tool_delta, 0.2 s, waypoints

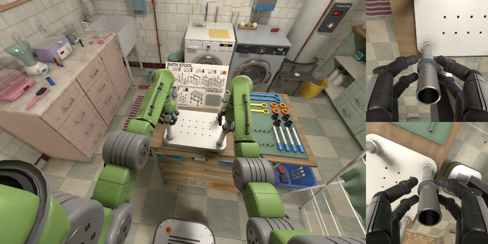R 216 611 445, 0 100 0, 27 0 -96, 31, tips 19 -23 147, 18 24 146, -18 24 147, -18 -23 147. L -81 610 487, 0 100 0, 98 0 -18, 31, tips 18 24 146, 18 -23 147, -18 -23 146, -18 24 147. Base. Head 8 52. Camera 812, 0 79 61, 100 0 0

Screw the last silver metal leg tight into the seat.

R500500500500500498492t500505500i500495500m500495500r500506500 L500500500500500499492t500495500i500505500m500505500r500495500 B500500500
